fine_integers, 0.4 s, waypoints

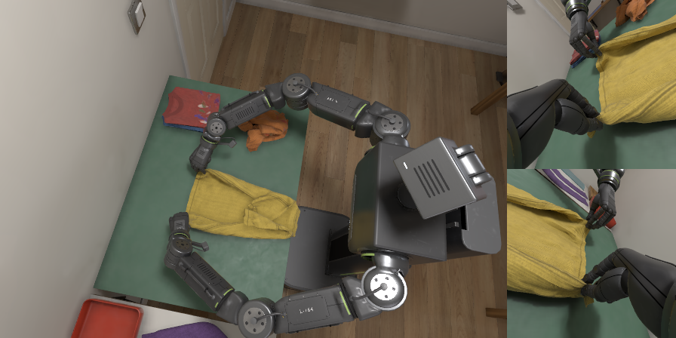R 617 -106 56, 5 14 -99, 35 92 15, 0, tips 14 35 105, 22 42 106, 2 38 106, -11 38 102, -24 40 92. L 623 99 57, 5 -14 -99, -35 93 -15, 0, tips 12 -30 106, 16 -43 106, 5 -42 106, -10 -38 102, -23 -40 92. Base. Camera 422 274 1155, 1 -36 -93, -98 -19 7
61668,-10560,5646,5644,30529,2247,0,1378,3468,10506,2223,4230,10565,205,3849,10568,-1063,3829,10201,-2359,4028,9201,62316,9917,5662,-5505,30545,-2262,0,1240,-3023,10588,1648,-4255,10551,465,-4186,10645,-1008,-3791,10222,-2323,-3991,9193,0,0,0

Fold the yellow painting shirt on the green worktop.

61722,-8140,6131,6041,30176,3466,0,1589,5967,9320,1584,2885,9965,462,3144,10178,-1055,3927,10213,-2343,4106,9198,62348,7503,6135,-5900,30191,-3496,20,1583,-5907,9294,1626,-2783,9923,416,-3354,10218,-1053,-3852,10216,-2318,-4063,9190,78,-5,-1
